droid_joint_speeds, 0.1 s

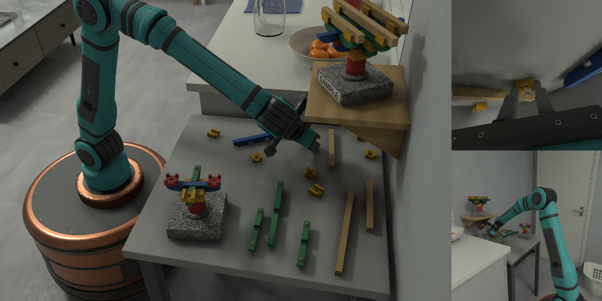R joints 22 15 102 48 58 -96, 816 -156 20, 43 50 -75, -76 65 0, 27. Base. Camera 762 -1138 805, -15 76 -64, 99 14 -7

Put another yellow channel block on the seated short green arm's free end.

[0.03, -0.01, 0.01, -0.01, 0.02, -0.02, 1.00, 0.000, 0.000, 0.00]
